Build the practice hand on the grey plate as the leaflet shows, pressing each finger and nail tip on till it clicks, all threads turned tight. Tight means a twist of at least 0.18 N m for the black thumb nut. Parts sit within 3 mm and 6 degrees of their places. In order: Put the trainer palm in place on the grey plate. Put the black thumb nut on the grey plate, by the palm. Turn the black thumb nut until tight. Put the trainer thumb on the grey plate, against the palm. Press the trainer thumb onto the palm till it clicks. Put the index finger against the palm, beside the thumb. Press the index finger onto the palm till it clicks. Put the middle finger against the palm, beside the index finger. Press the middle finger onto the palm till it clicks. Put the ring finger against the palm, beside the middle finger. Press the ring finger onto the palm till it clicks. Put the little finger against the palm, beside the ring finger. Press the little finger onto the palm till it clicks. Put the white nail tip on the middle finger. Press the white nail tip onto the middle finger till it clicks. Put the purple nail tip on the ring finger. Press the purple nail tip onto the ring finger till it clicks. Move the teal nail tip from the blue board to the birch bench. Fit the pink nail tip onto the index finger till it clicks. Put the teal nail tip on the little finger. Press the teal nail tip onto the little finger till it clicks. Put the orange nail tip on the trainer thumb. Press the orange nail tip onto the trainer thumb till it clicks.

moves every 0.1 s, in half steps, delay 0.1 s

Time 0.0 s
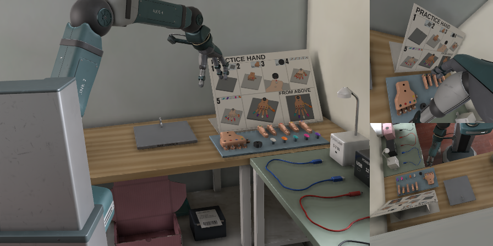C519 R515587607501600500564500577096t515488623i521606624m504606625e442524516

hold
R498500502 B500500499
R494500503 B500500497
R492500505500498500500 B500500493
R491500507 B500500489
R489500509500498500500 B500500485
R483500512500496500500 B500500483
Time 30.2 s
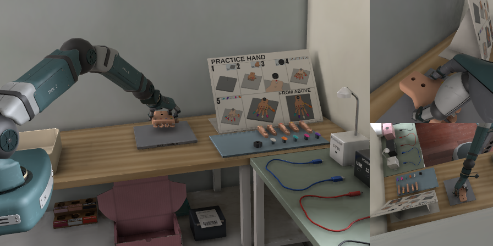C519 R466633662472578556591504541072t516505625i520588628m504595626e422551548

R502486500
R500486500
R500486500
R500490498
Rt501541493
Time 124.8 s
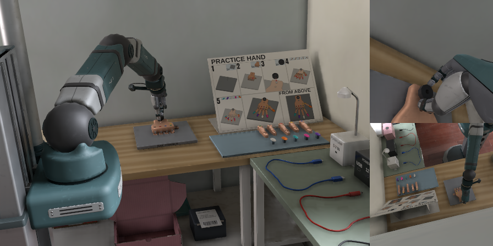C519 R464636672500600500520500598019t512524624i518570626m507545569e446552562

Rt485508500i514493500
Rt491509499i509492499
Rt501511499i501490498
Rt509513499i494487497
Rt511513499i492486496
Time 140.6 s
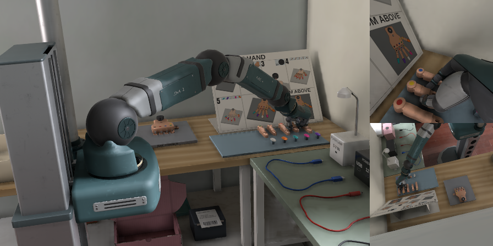C519 R591644639491584554599500516005t515533624i515561625m507544568e511564547

R500470500i502489497m500500497
R494446499
R486426497500498500500
R457428494496492498500m500501498
R419452489492484495500
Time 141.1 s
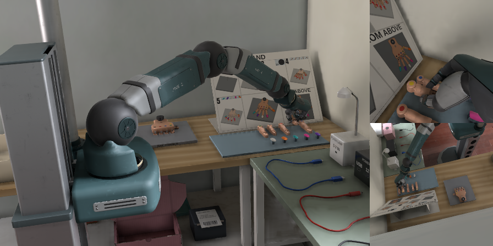C519 R589633639491584553599500517005t515533624i516562625m507544565e508552545

R390476485490480495500
R380488482490478495500
R378490484490478495500
R376490485492478495500
R374490487492476495500
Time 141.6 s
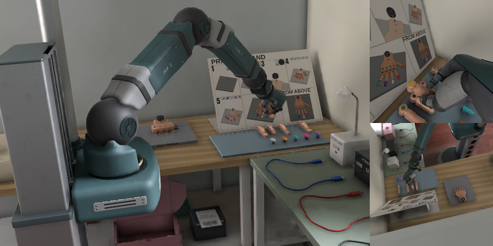C519 R561627634487588545594496534005t515533624i516562625m507545563e495531542

R376490487492476497500
R376490487492476497500
R376492487492476497500
R375492489492476497500
R375492491492474497500
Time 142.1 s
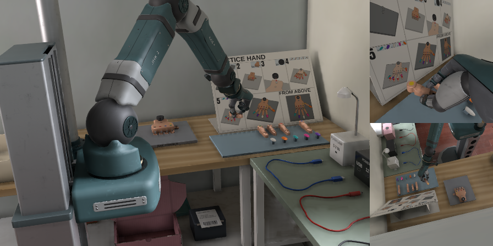C519 R531625629483592536585495553005t515533624i516562625m507545563e482518537

R373492493494474497500
R373492493494476499500
R373492495496476498500
R371492495496474498500
R379492494496476498500
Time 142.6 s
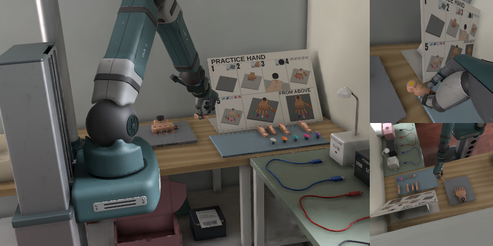C519 R500623626479594528571495570005t515533624i516562625m507545563e470510533

R391494495496478500500
R411496498496482500500
R436496500496488500500
R462496501498492500500
R480498502
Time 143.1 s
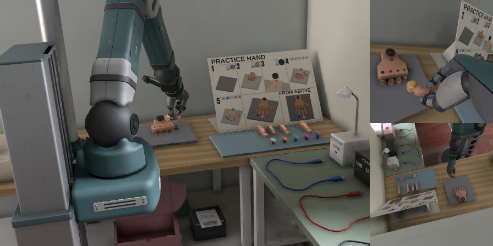C519 R479621625476595521559497580005t515533624i516562625m507545563e463508531

R492500501
R496500500500500502500
hold
hold
hold
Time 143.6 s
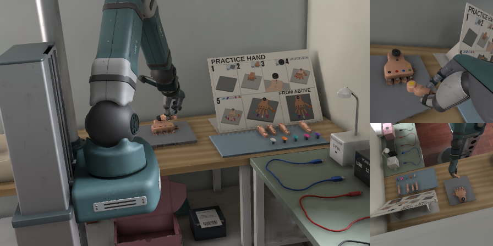C519 R477621625475595521559497581005t515533624i516562625m507545563e463508531

hold
R500500500
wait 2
B505500501
R500500500 B517500504
B533500507
Rt502511496 B543500510
B543500510
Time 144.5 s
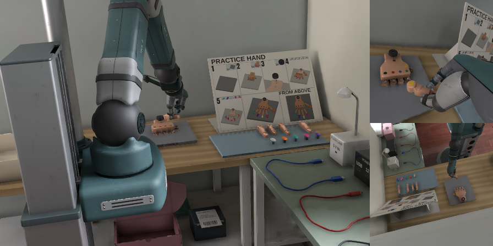C519 R484621627475595521558497582005t515533624i516562625m507545563e473508534

B533500509
B517500505
B514500499
B524500492
B539500488
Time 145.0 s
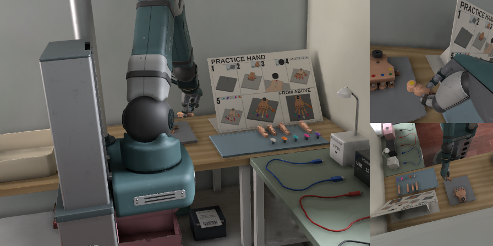C519 R494621630475595520556497583005t516533624i516562625m507545563e485508537

B544500487
B539500489
B524500493
hold
hold
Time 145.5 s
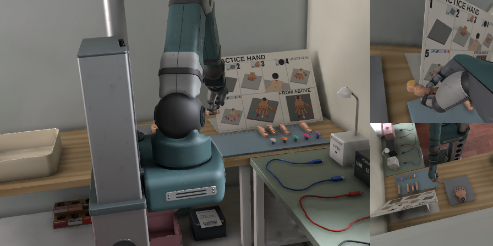C519 R517622633475595521559498581005t516533624i516562625m507545563e502508539

hold
hold
hold
hold
R485500513500498500500
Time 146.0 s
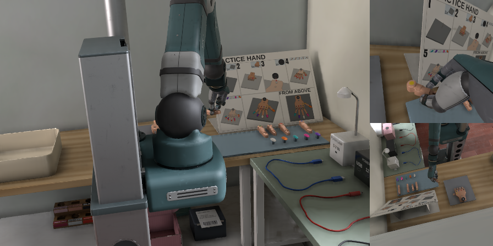C519 R517621632475595521559497581005t516533624i516562625m507545563e501508539

R466500529500494502500
R444502547500490504500
R427502561500488504500
R416510570500488504500
R412522572503488506500
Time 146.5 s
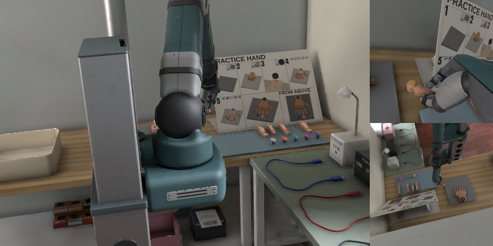C519 R504622643472594519553499585005t516533624i516562625m507545563e497512546

R423542561503490506500
R442556545
R462552529500496504500
R477538516
R489518507502500502500
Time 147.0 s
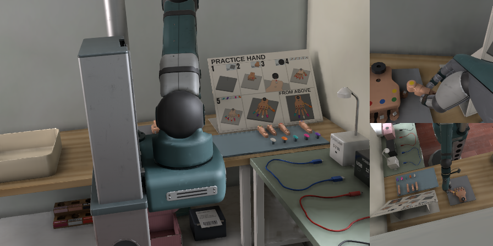C519 R489633655467593517548500588005t516533624i516562625m507545563e493523558

hold
hold
hold
R500508498
R500514498
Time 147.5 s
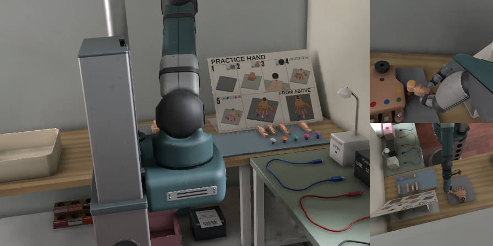C519 R488635656467593518548500588005t516533624i516562625m507545563e493523558

R498518498
R498516500502500502500
R498512500
R500508500
R500506500500500500500t501511497i502488496
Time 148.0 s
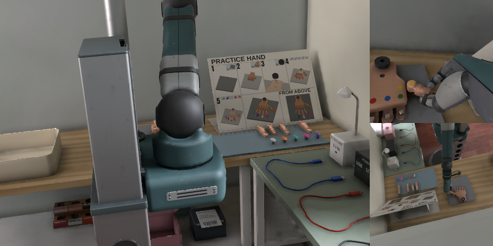C519 R488638656467592519548499588005t516533624i516562625m507545563e493525560

R500506500
R500506498
R500506498
R500506498
R500506500
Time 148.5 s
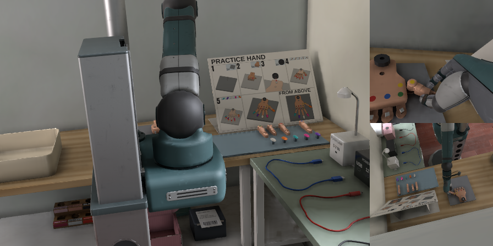C519 R488640655467592519548499588005t516533624i516562625m507545563e493526561

R500506500
R500506500
R500506500
R500506500
hold
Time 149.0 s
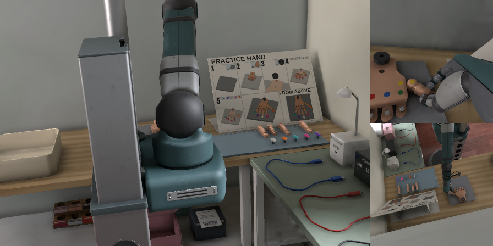C519 R488642655467592519548499588005t516533624i516562625m507545563e493527562

hold
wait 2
Rt500506499i500494498
Rt499500500i500499500
Rt500498500i500502500
Rt500497500i500503500
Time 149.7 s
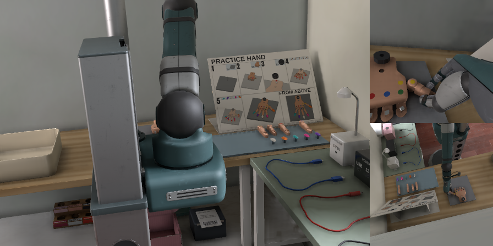C519 R488642655467592519548499588008t515531624i516563625m507545563e493527562

Ri500502500
hold
R502496498t500499500i500501500m500499504
R502490500498500500500t500498500m500499507
R500482500m500498505
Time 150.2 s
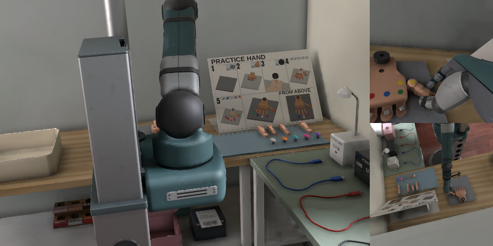C519 R488641655467592519548500588011t515529624i516565625m507543567e493527561

R500478500i499501500m500500505
R500478498m500500505
R500480500m499501504
R500484500
hold
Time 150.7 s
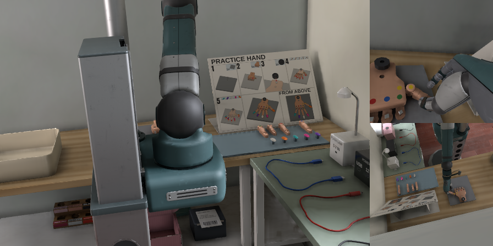C519 R488636655467592518548500588012t515528624i515566625m506543573e493524559

Rm500500501
hold
hold
R494500505t500504500i500496500
R489500507
R481498512500498502500t500504500i500495500
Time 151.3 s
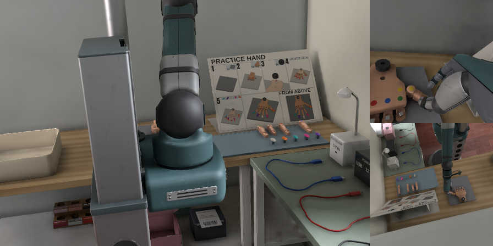C519 R487636656466592518548500588009t515530624i515564625m506543574e492524559

R477498514t500504500i501495500
R479498514500500502500i501495500
R483498512500500502500t500503500i501495500
R487498509500500502500t500504500i500495500
R488500505i500495500
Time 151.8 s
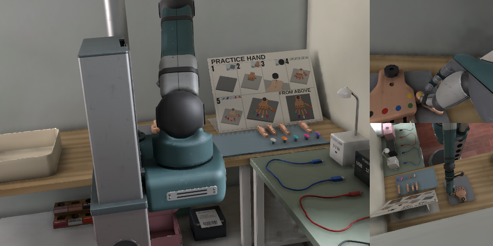C519 R482635659464592518547501588000t516535624i516557626m506543574e490526561

Rt499504500i500495500
Rt500504500i501495500
Rt500504500
Rt500504500
R500500500t500501500i500497499
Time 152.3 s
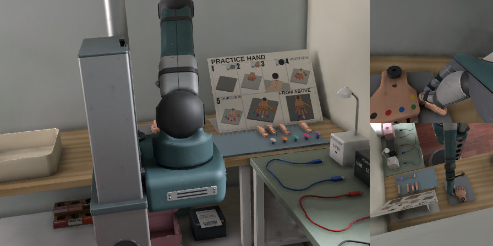C519 R482636660464592518547501588000t515539625i517551626m506543574e490526561

R500504500t500504498i500495498m500500498
R500508500t500505498m500500497
R500510500t500504499i500499500
R500510500t500506499i500499500
R500510500t500505499i501500500
R500510500t501506498i501497499
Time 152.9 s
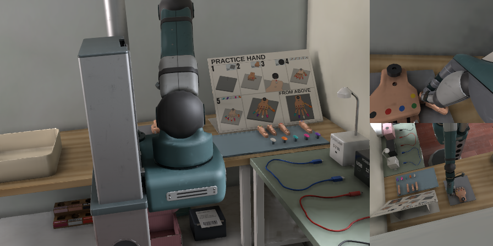C519 R482637660464592518547501588000t515539625i517550625m506543571e490527562

R500512500t502519493i503484493m500500499
R498516500t504532484i506469482m500500497
R498520500t506540479i508463476
R500524500m500500497
R500526500m500500497
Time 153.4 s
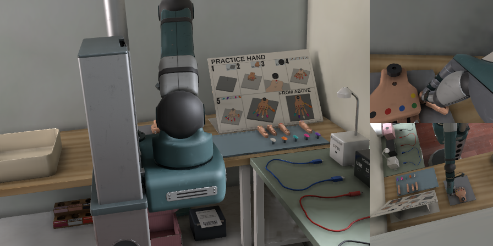C519 R482638660464591519547501588000t514539625i517546624m506543569e490528562

R500528500m500500497
R500524500m500500497
R500504504500500500500
R500504502498500500500m500501498
hold
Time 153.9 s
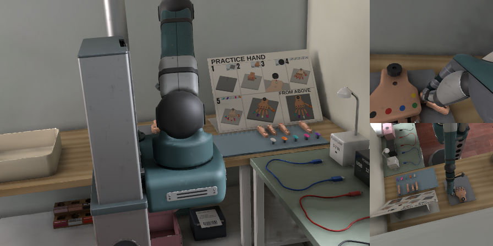C519 R481638660464591518547501588000t512539625i518546624m506543564e490528562

Rt508539479
Rm500501499
hold
Ri507468478
R504496498t508535481i507472481m500501498
R504480498t506527487i505478487m500501497
R502476498t506519491i504486492
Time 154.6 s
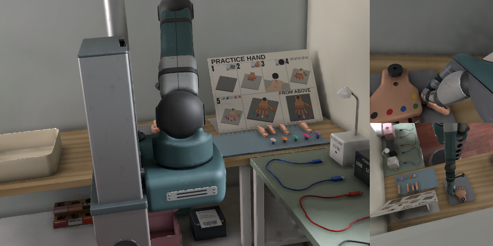C519 R481637660464592518547502588000t508545622i519539621m506546562e490527561

Rt505500501i500507503m500500499
R500496500t504492505i499514505
Ri500513505m500499503
Rm500499505
R507492493t504492503i500511504m500499504
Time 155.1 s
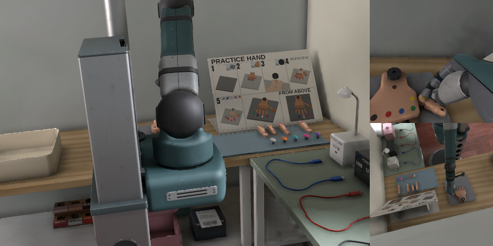C519 R482634660464592518547501588000t508549621i519541620m506546562e490525560

R517480486500502500500t504485504i500517505m500500504
R538476471500508500500t504478504i500524505m500497506
R562482452502514502500t503479503i499523503m500499507
R581490439502518502500t502488500i499513500m500500506
R592494430502520502500i498505500m500501505
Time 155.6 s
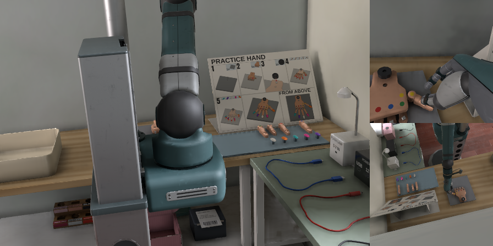C519 R491630653465591521553501585011t512528626i519566625m506543570e495519554

R598494425502520500500t502499499i499501500m500500503
R602496425502520498500i498499501
R607496435502522500500t501501500i498499500
R614496446502524500500
R619494460502526500500
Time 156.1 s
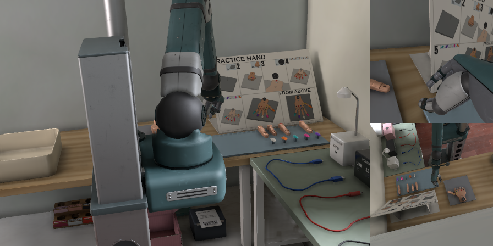C519 R516629636469590530568499573014t514526625i516568625m506544574e504512545

R624494469502528502500
R624494475504528502500t501500500
R626496475504528502500
R626494475504528502500i499499500
R626494475504528502500
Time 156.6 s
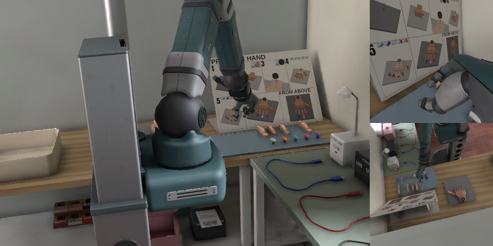C519 R546627629476589539584498555014t515527625i516567625m506544574e514513542

R619494478506524499500
R607496479506522499500
R583496483504518500500
R559498487502512502500
R535498491502508500500
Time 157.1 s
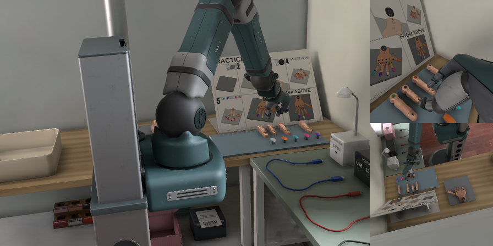C519 R571626625483587547592498538013t515527625i515567625m506544574e523515540

hold
hold
hold
hold
hold
B495500500
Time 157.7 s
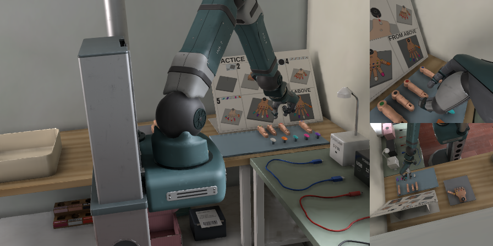C519 R575626624484586548593497536013t515527625i515567625m506544574e524516540

B483500501
B467500503
R496496498 B453500506
B445499507
B444499506
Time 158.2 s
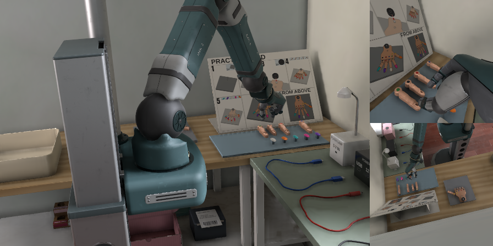C519 R557626622484586548593497536013t515527625i515567625m506544574e506516537

B449499504
B460500502
B476500501
B488500500
B485500499
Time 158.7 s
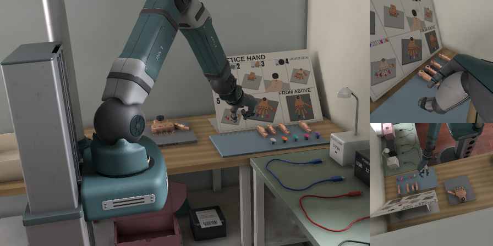C519 R538626620484586548593497537013t515527625i515567625m506544574e488516534

B471500496
B456500496
B446500496
B443500495
B448500495
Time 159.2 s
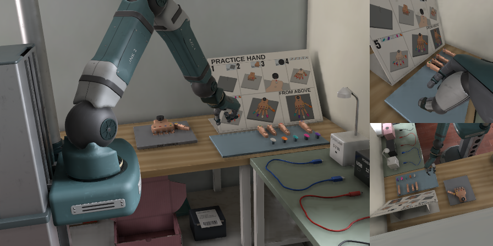C519 R518626614484586548593497536013t515527625i515567625m506544574e468516530

B459500496
B474500498
hold
hold
hold
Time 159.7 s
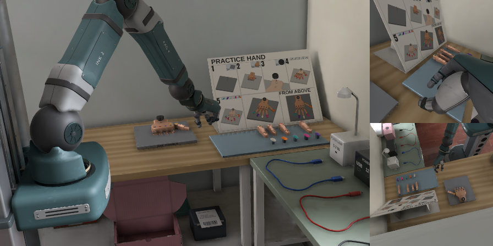C519 R508626612484586548593497535013t515527625i515567625m506544574e456516528

hold
hold
hold
R521500506500502500500
R545498512500506500500
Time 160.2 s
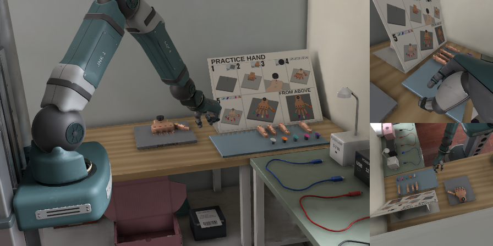C519 R509626612485586548594497535013t515527625i515567625m506544574e457516528

R574500520502510502500
R595500528502514502500
R611500532502516504500
R622500536502516504500
R628506535504516504500
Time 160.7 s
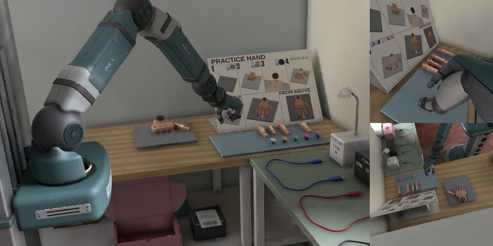C519 R533626620488585551597500524013t515527625i515567625m506544574e467527532

R623516533504514502500
R609532527502510500500
R586546521502506498500
R559544513502504498500
R537534507
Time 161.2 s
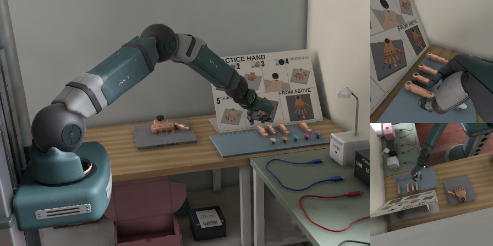C519 R557634627491585552599500516013t515527625i515567625m506544574e479548538

R518516502
R508506499
R504500498500500500500
hold
hold
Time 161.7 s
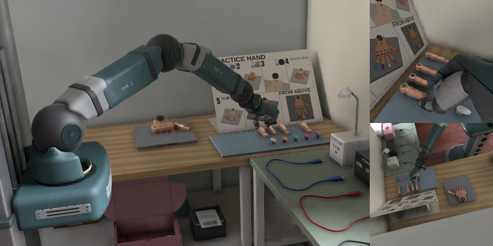C519 R560636628491585552599500516013t515527625i515567625m506544574e481551538

R503508506506504499500
R503516510510506501500
R503526510510506501500
R505526508508504501500
R502526504
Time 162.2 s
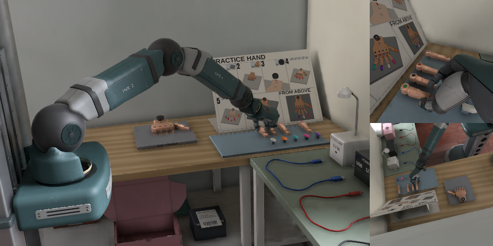C519 R560641630493581558599500512013t515527625i515567625m506544574e482555540

R500520502502502500500
R500516498
R500510498
hold
R500500500
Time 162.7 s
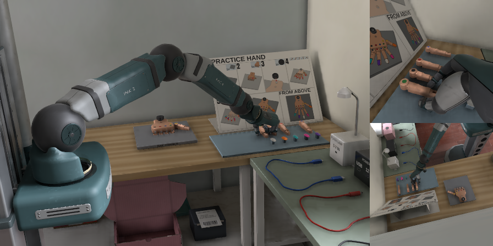C519 R560644630493581559599500511013t515527625i515567625m506544574e482558540

R500500500
hold
Rt500506500i500497500
hold
Rt500506500i500497500
Rt500505500i500497500
Rt500505500i500497500
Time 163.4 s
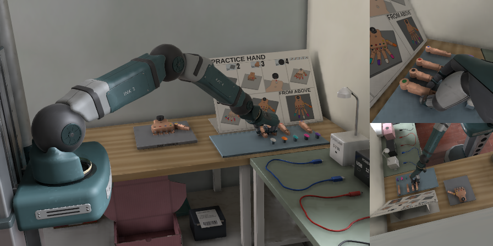C519 R561644630493581559599500511006t515533625i515564625m506544574e482558540

Rt500501500i500496500
Rt500505498i500496499
Rt501509496i502491497m500500497
Rt501514495i502488496
Rm500500497
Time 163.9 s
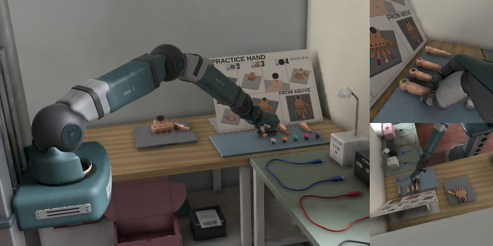C519 R561644630493581559599500511003t515535624i516562625m506544572e482558540

Rm500500497
Rm500500497
Rm500500497
R500496500
R500478500m500500497
R498456500
R486434497500498498500
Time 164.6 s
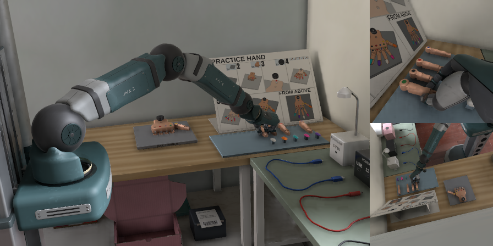C519 R561641630493581559599500511003t515535624i515562625m506544567e481555540

R463424493498494498500m500500497
R427438486496490498500
R392464483494484497500
R372482481492480497500m500501499
R366486482492480497500
